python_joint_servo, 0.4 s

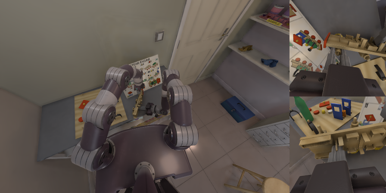R joints 8 65 30 111 -63 -76 -26, 360 -39 65, 41 81 -42, 89 -45 0, 4. L joints -29 54 15 67 0 44 -86, 498 -58 118, -1 0 -100, -90 43 1, 16. Torso joints 795. Base. Camera 10 -14 836, 51 -10 -85, -19 -98 0
right.servo_j([0.146, 1.135, 0.524, 1.945, -1.097, -1.318, -0.452])
right.gripper.move(0.004)
left.servo_j([-0.513, 0.948, 0.267, 1.162, 0.002, 0.768, -1.508])
left.gripper.move(0.016)
torso.move(0.795)
base.move(0.000, 0.000, 0.000)

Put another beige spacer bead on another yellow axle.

right.servo_j([0.147, 1.135, 0.524, 1.945, -1.098, -1.320, -0.455])
right.gripper.move(0.000)
left.servo_j([-0.514, 0.941, 0.264, 1.164, 0.001, 0.778, -1.507])
left.gripper.move(0.030)
